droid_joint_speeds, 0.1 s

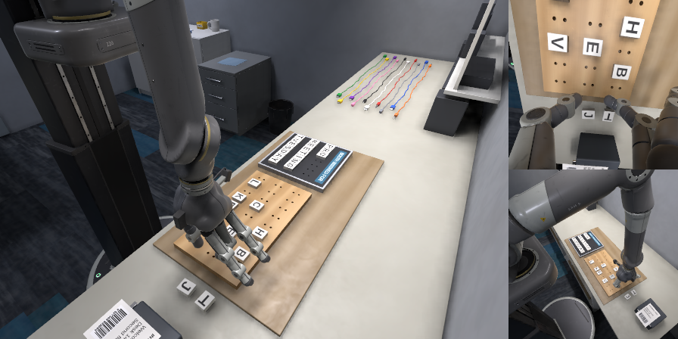R joints 23 61 0 110 -2 10 -21, 480 -183 859, 0 0 -100, 100 -9 0, 37, tips 0 -32 176, 30 125 157, 0 29 178, -30 122 160. Torso joints 978. Camera 755 -492 1373, -36 71 -60, 90 44 -2

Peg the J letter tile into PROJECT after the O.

[0.52, 0.21, 0.06, -0.29, -0.23, 0.12, -0.36, 0.75, 0.000, 0.000, 0.000, 0.000, 0.000, 0.000, 0.000, 0.000, 0.000, 0.000, 0.000, 0.000, 0.000]
